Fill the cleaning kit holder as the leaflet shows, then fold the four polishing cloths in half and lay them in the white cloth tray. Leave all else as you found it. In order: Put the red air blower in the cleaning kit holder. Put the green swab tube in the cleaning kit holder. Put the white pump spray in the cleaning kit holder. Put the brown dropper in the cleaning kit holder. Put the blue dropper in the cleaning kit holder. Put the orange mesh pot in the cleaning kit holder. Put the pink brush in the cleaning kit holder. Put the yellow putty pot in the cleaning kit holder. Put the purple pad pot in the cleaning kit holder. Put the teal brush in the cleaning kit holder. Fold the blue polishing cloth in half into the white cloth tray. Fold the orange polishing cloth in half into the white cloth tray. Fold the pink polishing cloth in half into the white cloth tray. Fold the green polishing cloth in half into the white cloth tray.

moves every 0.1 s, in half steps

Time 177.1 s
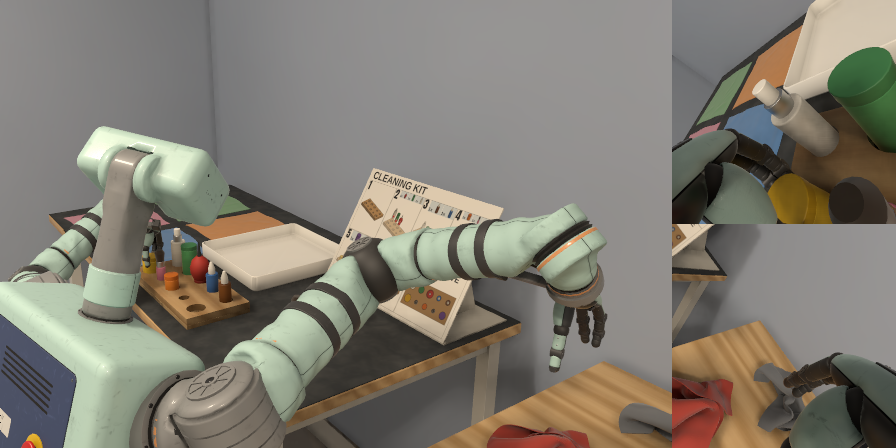C518 R579604442500600500569500573081t513490603i518589604m503590605e514585465 L386648632500600500485500401037t513490604i518441605m504441605e350631548

L501506496
L501504496
L499502496
L499500496
L500500498
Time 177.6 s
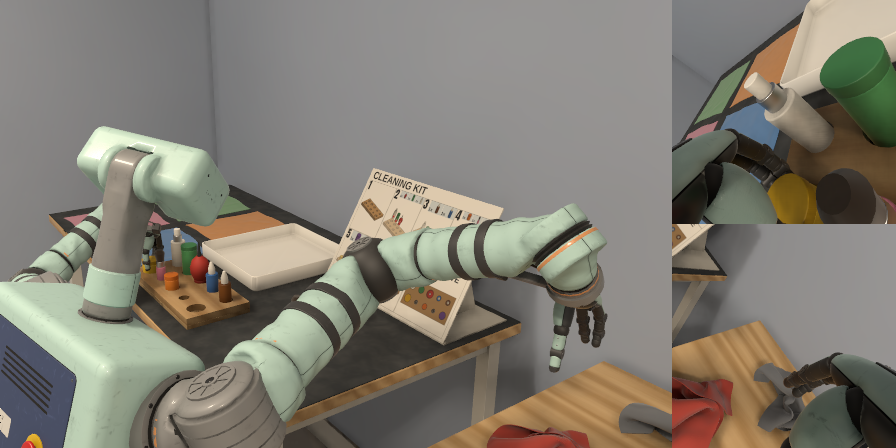C518 R579603442500600500569500573081t513490603i518589604m503590605e514585465 L386650632500600500485500401037t513490604i518441605m504441605e350632547

L500502498
hold
L498504498
hold
L500496498
hold
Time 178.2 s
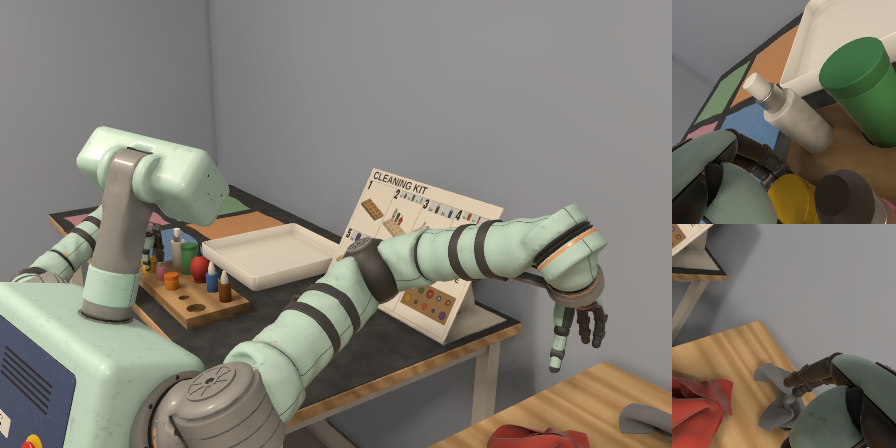C518 R579604442500600500569500573081t513490603i518589604m503590605e514586465 L386650632500600500485500401037t513491604i518442605m504441605e350632547

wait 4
Lt500489499i499507498m500504499
Lt500498500i500501500m500501500
Lt500501500i500499500m500499500
Lt500501500i500498500m500498500
Lt500501500i500498500m500498500
Lt500502500i500497500m500497500
L499496496t500506500i500490500m500490500
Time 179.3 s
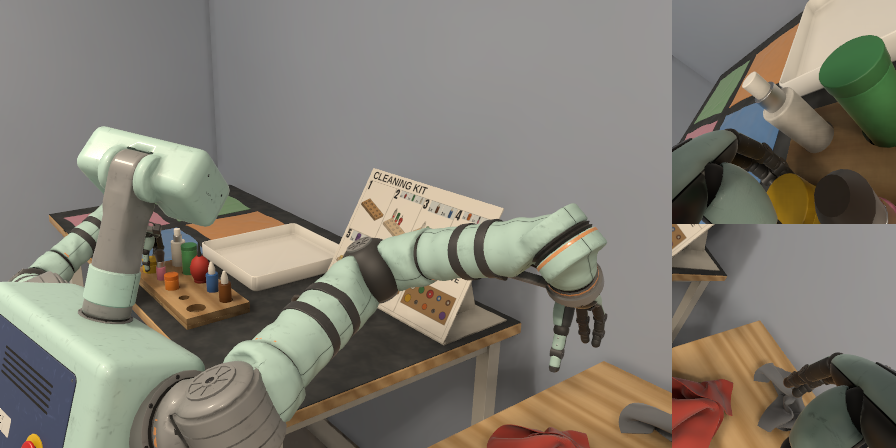C518 R579604442500600500569500573081t513490603i518589604m503590605e514586465 L386650632500600500485500401043t513494604i518438605m503438605e350632547

Lt500510500i500484500m500484500
Lt500510500i500484500m500484500
Lt500505500
Lt500499500i499496500
hold
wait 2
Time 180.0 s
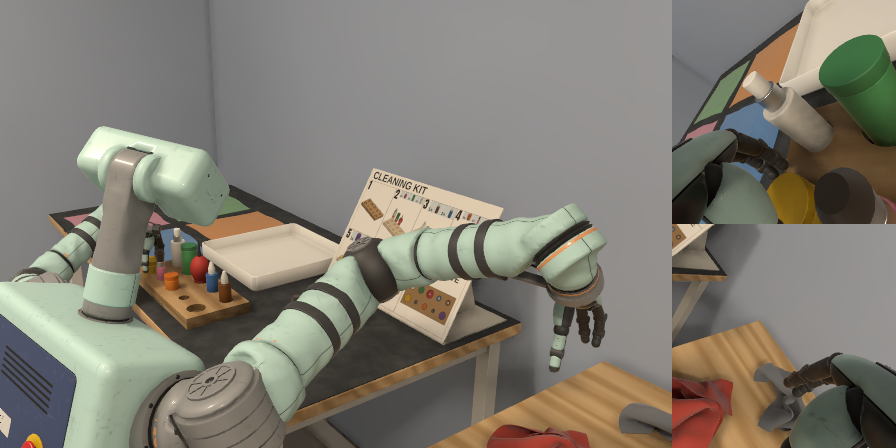C518 R579604442500600500569500573081t513490603i518589604m503590605e514585465 L386650632500600500485500401068t513501604i518421605m503420605e350632547

L500488498
L500480498
L501466496
L499452496
L499434496
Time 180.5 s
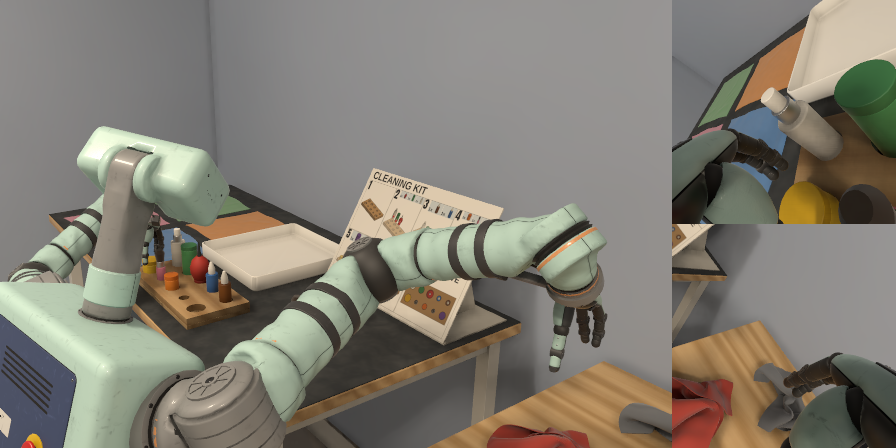C518 R579604442500600500569500573081t513490603i518589604m503590605e514585465 L386644632500600500485500401068t513501604i517421605m503420605e350628548

L501420496
L503414494
L510416488
L532438469500506500500
L553466452500514500500
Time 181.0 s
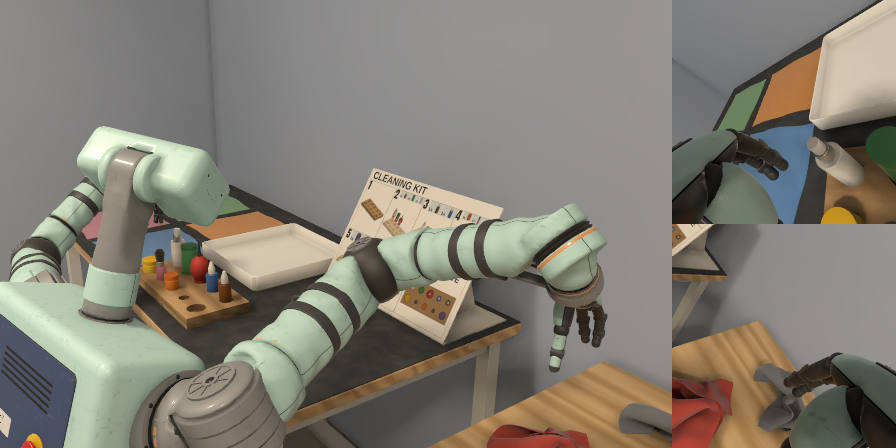C518 R579604442500600500569500573081t513490603i518589604m503590605e514585465 L390624629500600500483500401068t513501604i517421605m503420605e352617551

L563482444500516500500
L565492442498516500500e506510501
L567496441498518498500e510510504
L567496441498518498500e510506504
L567496441498516500500e513502506
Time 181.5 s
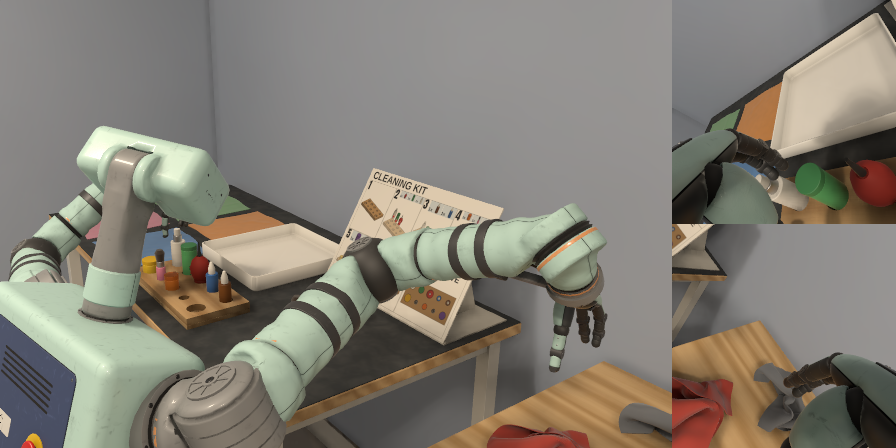C518 R579604442500600500569500573081t513490603i518589604m503590605e514585465 L408622614499600500468500405068t513501604i517421605m503420605e352618551

L570496439498516498500
L570498439498518498500
L567496441500518498500
L568498445500518498500e534504514
L574500450498516500500e546510518
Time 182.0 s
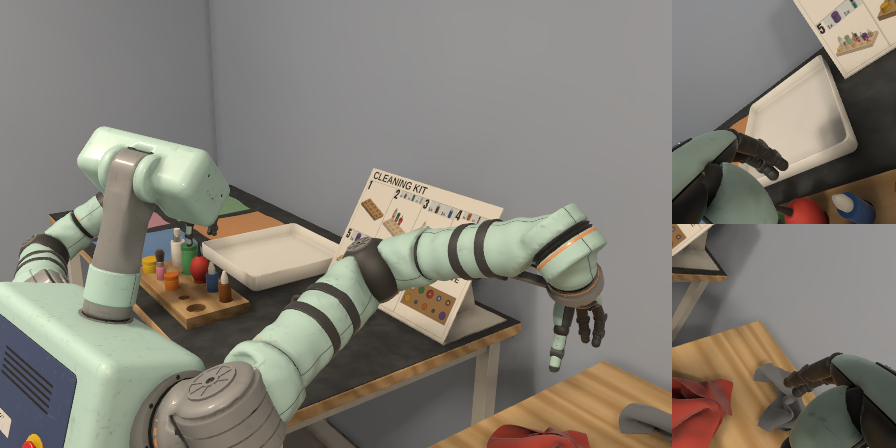C518 R579603442500600500569500573081t513490603i518589604m503590605e514585465 L427622599500600501453500412068t513501604i517421605m503420605e357616554

L579502455498516500500e555512520
L580506461498518498500e560516519
L581508467500518498500e566522516
L582510472500516498500
L581512476500514498500
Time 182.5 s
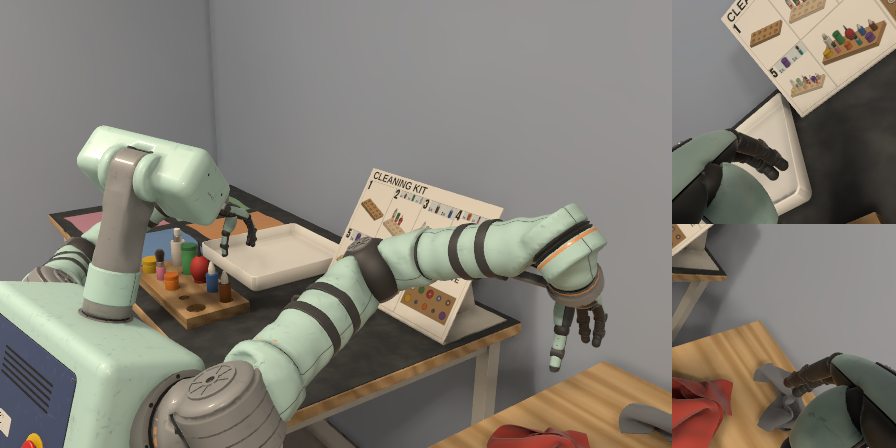C518 R579603442500600500569500573081t513490603i518589604m503590605e514585465 L449624589499600500440500420068t513501604i517421605m503420605e373620558

L583514478500516498500
L585512480500516498500
L583512480500514498500e582524498
L583514480500516498500
L583514480500516498500
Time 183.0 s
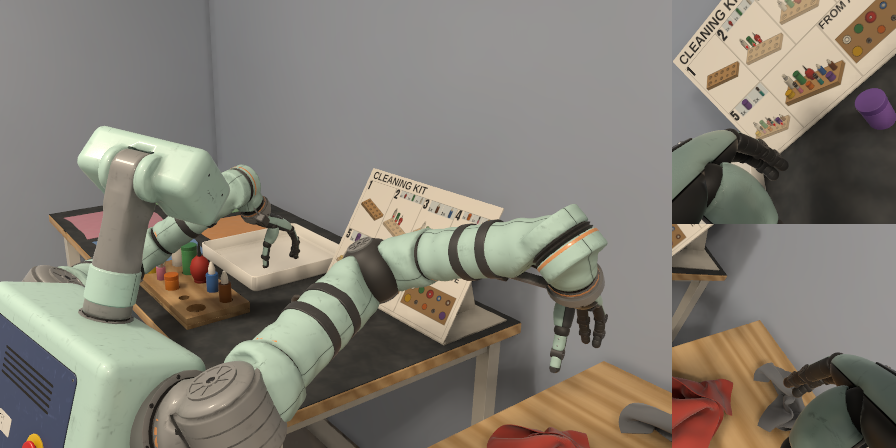C518 R579604442500600500569500573081t513490603i518589604m503590605e514585465 L473629584500600500429499430068t513501604i517421605m503420605e394624559

L583512480500514498500
L581514480500514498500
L581514480502516498500
L583514480502516498500
L580516482500516498500
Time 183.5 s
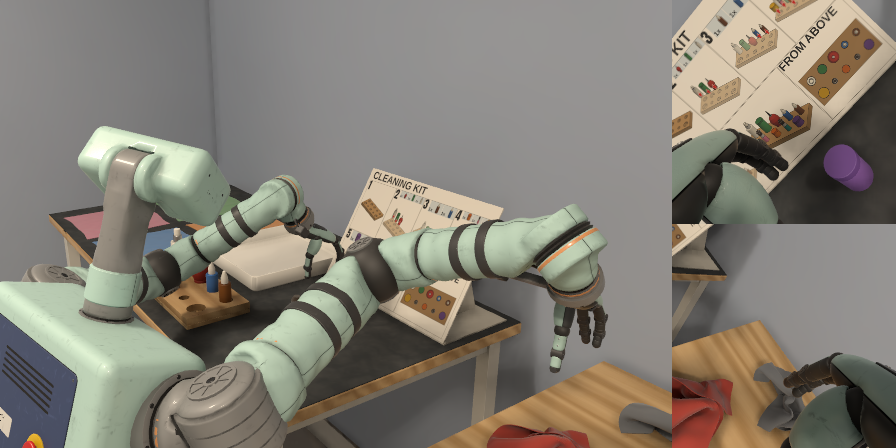C518 R579604442500600500569500573081t513490603i518589604m503590605e514585465 L496633579500600500419499441068t513501604i517421605m503420605e414625554

L574522482500516498500
L551542487500510498500
L528560491
L511560496
L500548500
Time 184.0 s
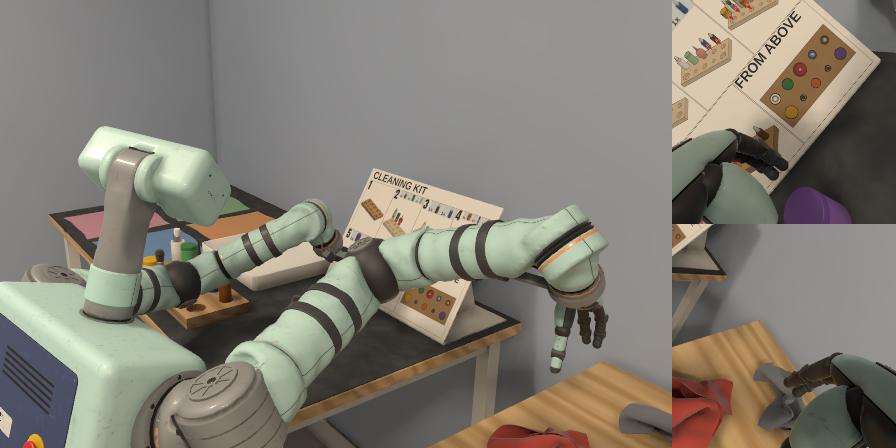C518 R579604441500600500569500573081t513490603i518589604m503590605e514585465 L509646576500600499415500447068t513501604i517421605m503420605e422629549

L496534499
L498518498
L498506498
hold
hold
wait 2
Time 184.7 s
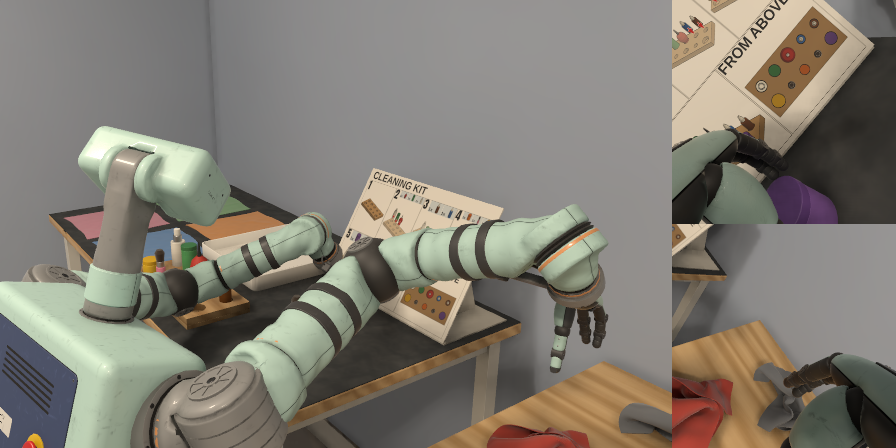C518 R579604441500600500569500573081t513490603i518589604m503590605e514585465 L509652576500600500415500447068t513501604i517421605m503420605e421632548

L496496499
L496498501
hold
hold
hold
L497496495t500494500i500504500m500505500
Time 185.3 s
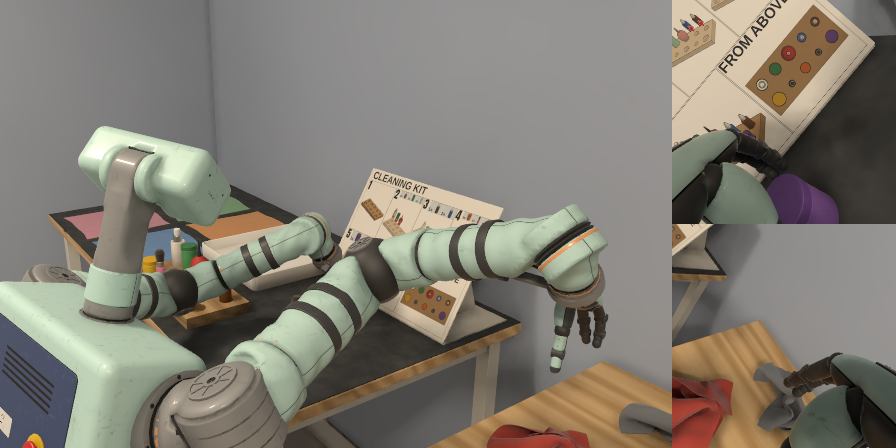C518 R579604441500600500569500573081t513490603i518589604m503590605e514585465 L509652576500600500415500447068t513501604i517421605m503420605e421632549

L495496495
Li500504500m500505500
Lt500495500i500504500m500505500
Lt500495500i500504500m500505500
Lt500495500i500504500m500505500
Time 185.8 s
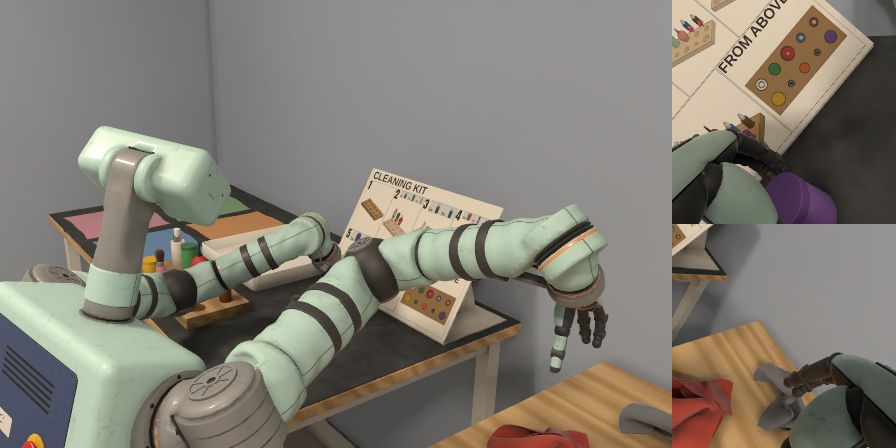C518 R579604441500600500569500573081t513490603i518589604m503590605e514585465 L509652576500600500415500447052t513492604i517428605m503428605e420633549

Lt500495500i500505500m500505500
Lt500496500i500505500m500505500
Lt500496500i500505500m500505500
Lt500496500i500505500m500505500
Lt500496500i500505500m500505500
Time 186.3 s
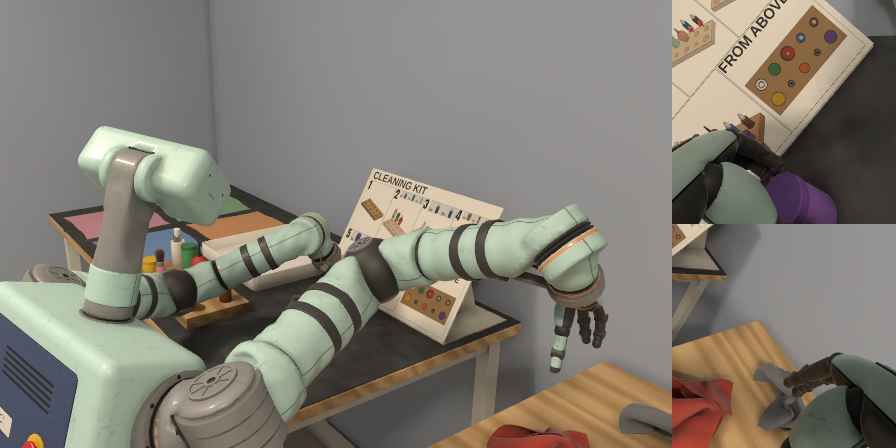C518 R579604441500600500569500573081t513490603i518589604m503590605e514585465 L509652576500600500415500447040t513487604i517434605m503435605e420633549

Lt500496500i500505500m500505500
Lt500496500i500505500m500506500
Lt500501500i500505500m500500499
L496496497t500496499i500502499m500502499
L496490497t500488498i500505499m500503499
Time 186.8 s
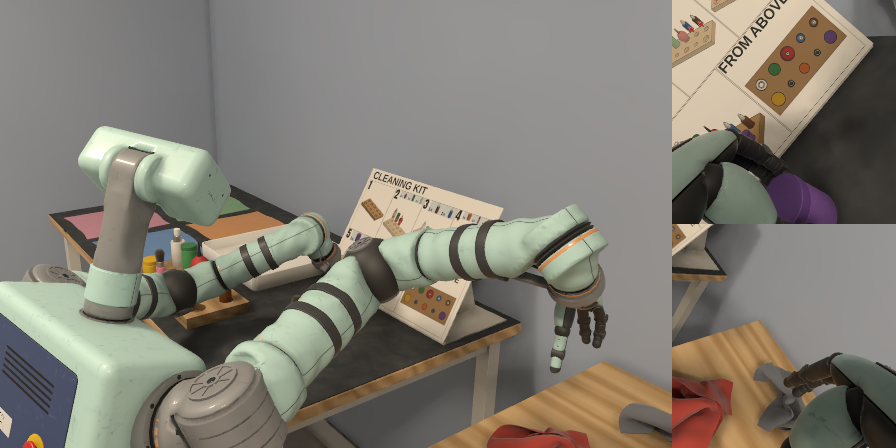C518 R579604441500600500569500573081t513490603i518589604m503590605e514585465 L509652576500600500415500447035t513486604i517439605m503438605e420633549

L498480498t501484497i500507498m500505499
L498466498t501488498i500506499
L498452498i500507498
L496438497i500507499m500506499
L494426499
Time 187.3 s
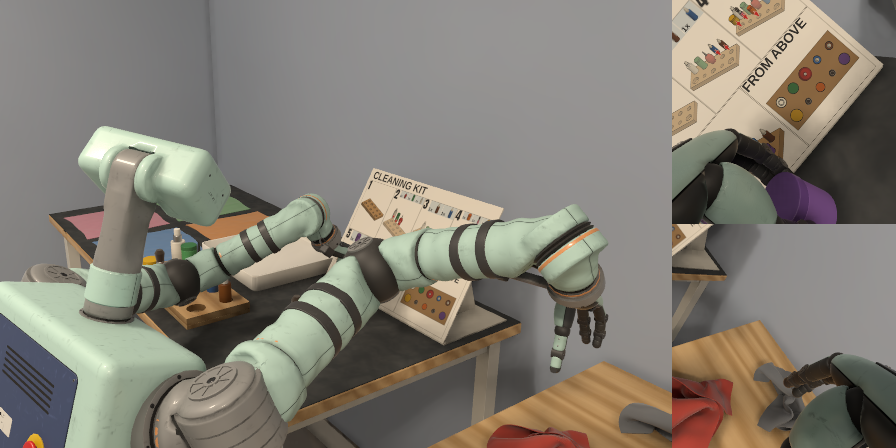C518 R579604441500600500569500573081t513490603i518589604m503590605e514585465 L508640576500600500415500447033t513485604i518439605m503439606e422627550

L482424499
L466430498500498500500
L451448500500488500500t500487498i499508498
L439470500500478500500t500486497i499509498m501506498
L427486499500474502500t501484497i500510498
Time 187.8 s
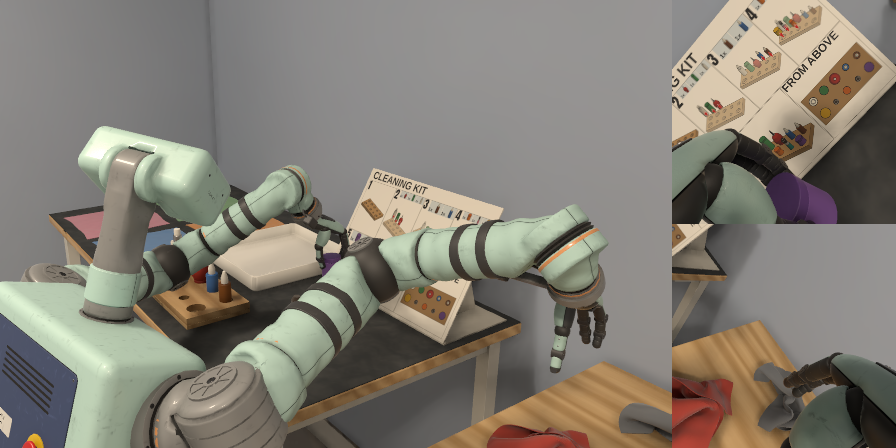C518 R579604441500600500569500573081t513490603i518589604m503590605e514585465 L496626576501600500422501438033t513485604i517439605m503439606e417621554

L421494500500476502500t501483497i500510498m501507498
L417498500500476502500
L417500500500476502500
L417500500498476502500
L415498499498476502500e434498509
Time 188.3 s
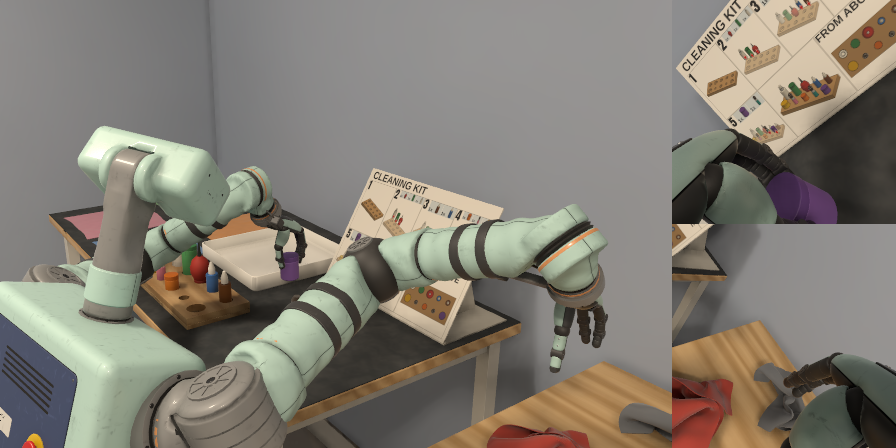C518 R579604442500600500569500573081t513490603i518589604m503590605e514585465 L474626576501600500438501422033t513485604i518440605m504439606e397621559

L417498500500476502500
L417498500500476502500
L417498500498476502500
L417500500498476502500
L417500500500476502500
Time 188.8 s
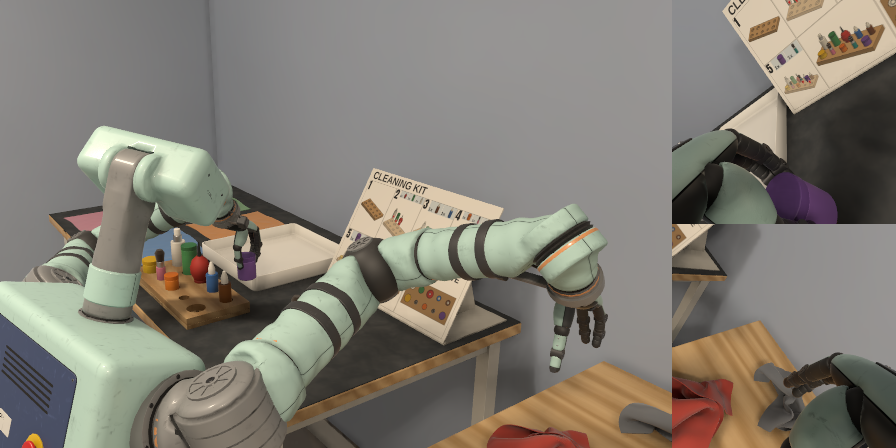C518 R579604442500600500569500573081t513490603i518589604m503590605e514585465 L451627577500600501457501410033t513485604i518440605m504439606e376616559

L417498500500476502500e429478486
L417498500498476502500
L417500500498476502500
L425506499500476502500
L435514499500478500500
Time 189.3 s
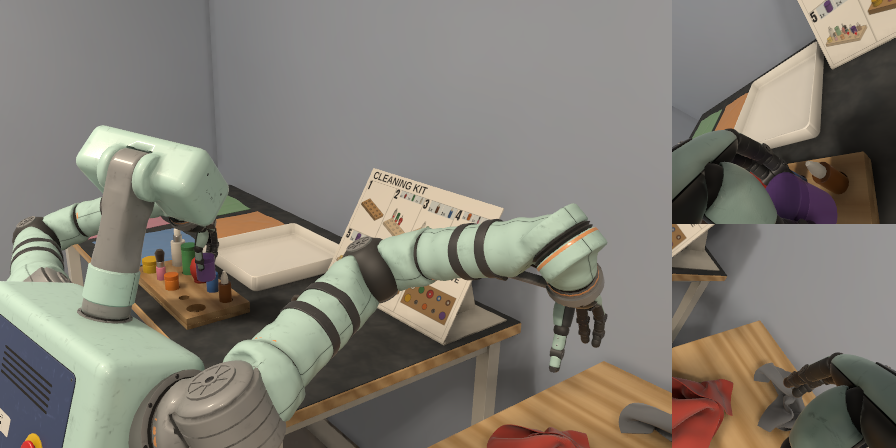C518 R579603442500600500569500573081t513490603i518589604m503590605e514585465 L430628577500600501478501402033t513485604i518440605m504439606e354607553

L453536500e461506479
L474558499500496502500
L488558500
L494544497
L497530495
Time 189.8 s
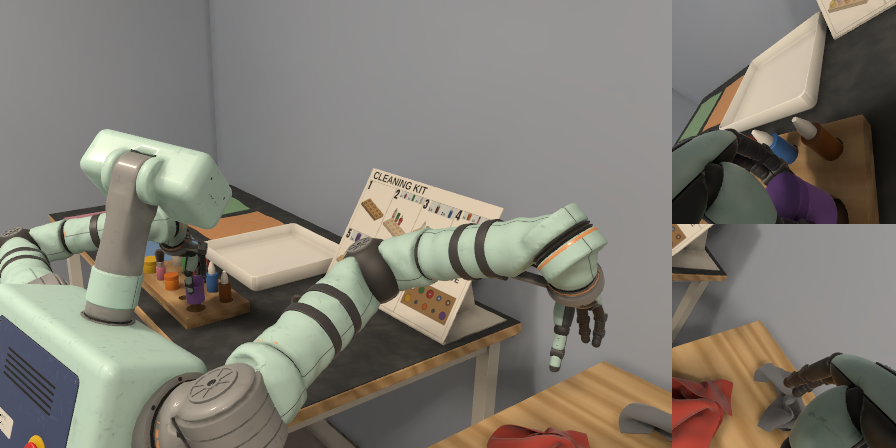C518 R579604442500600500569500573081t513490603i518589604m503590605e514586465 L425642578500600500482500402033t513485604i518440605m504439606e347612549

L499516496
L500506498
hold
hold
Lt502483497
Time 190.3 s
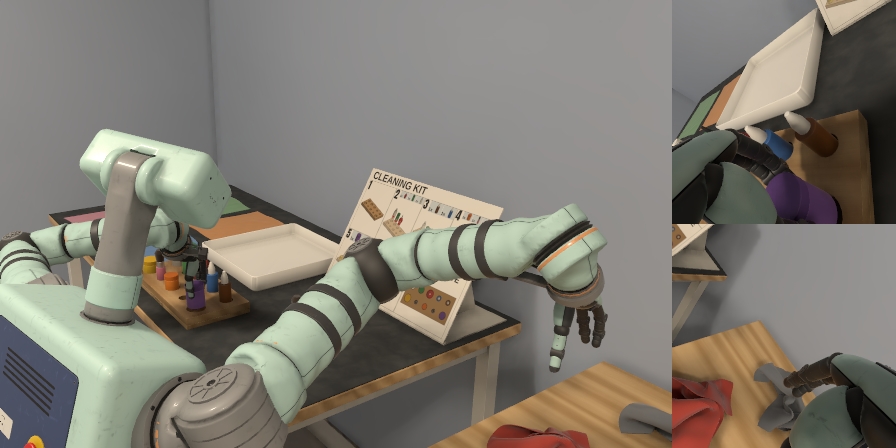C518 R579604442500600500569500573081t513490603i518589604m503590605e514586465 L425644578500600500482500402033t513485604i518440605m504439606e347614549

hold
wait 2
L499496496
hold
Lt501488498i499506499m500505498
hold
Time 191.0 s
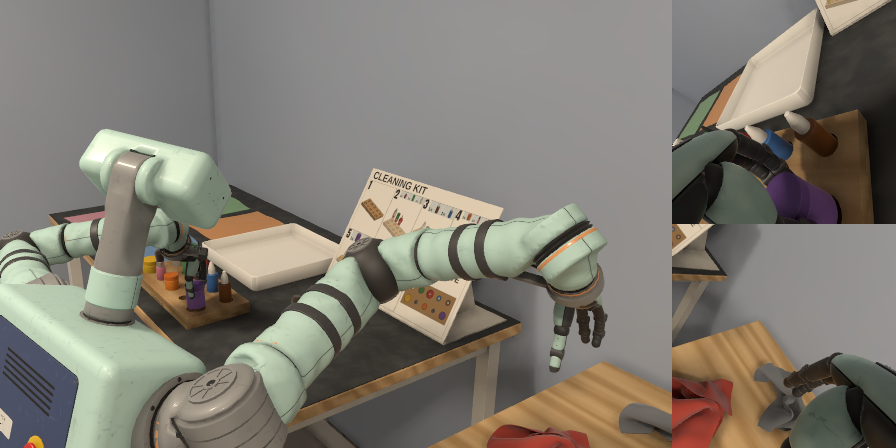C518 R579604442500600500569500573081t513490603i518589604m503590605e514586465 L425644577500600500482500402033t514485605i518439605m504439606e347613549

hold
L498498498
L498500500
L498500500
L496500497
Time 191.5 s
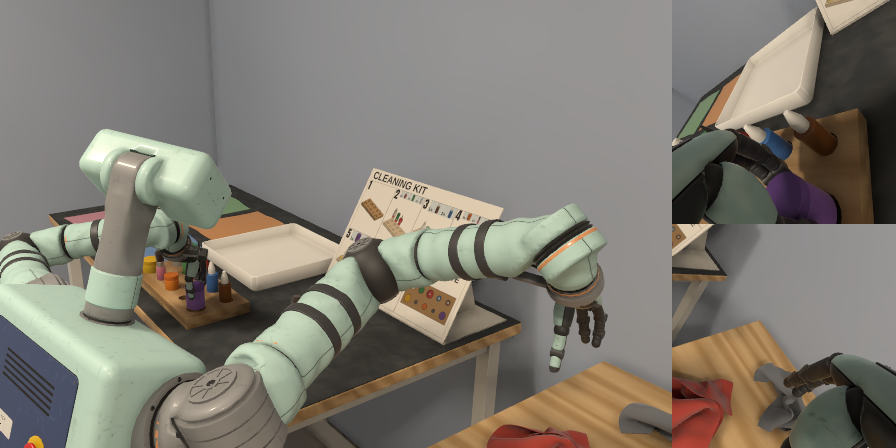C518 R579604442500600500569500573081t513490603i518589604m503590605e514586465 L425644578500600500482500402033t514485605i517439605m504439605e347614548

L498500498
L498502498
L498502498
L498500498
L498502498t499488498e506516501
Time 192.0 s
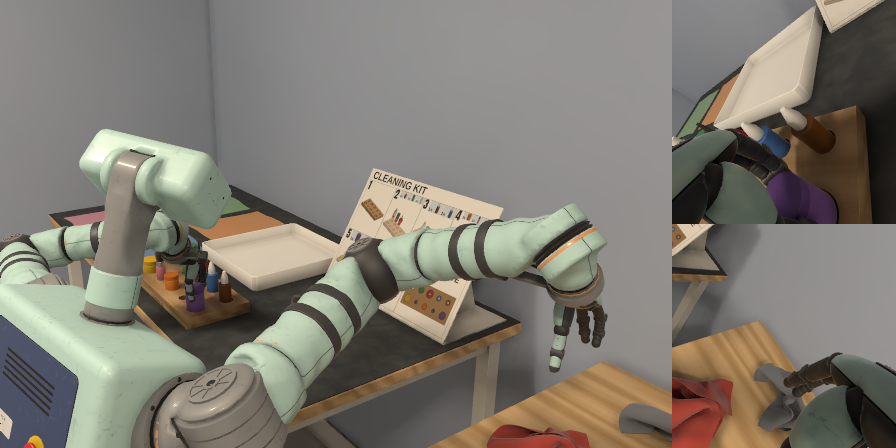C518 R579604442500600500569500573081t513490603i518589604m503590605e514586465 L425646578500600500482500402033t514485605i517439605m504439605e346615548

L498504498
L498506498
L498506498
L500504498
L500504498
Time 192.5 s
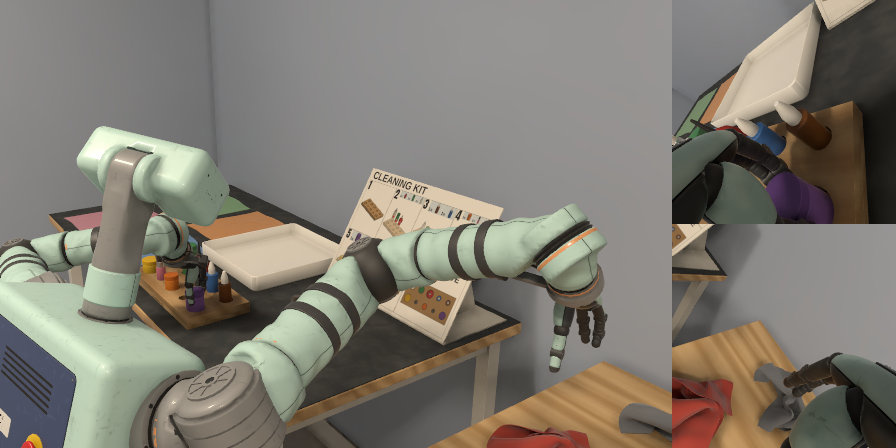C518 R579604442500600500569500573081t513490603i518589604m503590605e514586465 L425648578500600500482500402033t513485605i517439605m504439605e346617548

L498504498
L499502496
L499502496
L498502498
L498502498i500507498
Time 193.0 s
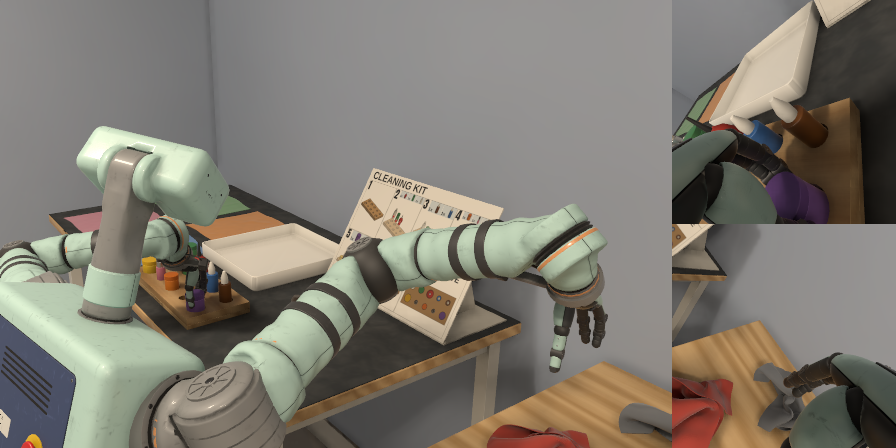C518 R579604441500600500569500573081t513490603i518589604m503590605e514585465 L425649578500600500482500402033t513485605i517439605m504439605e346618548

L498506498t501486497i500508498m500506498
Lt501484496i500510498m500507498
L498496498t501483496
hold
hold
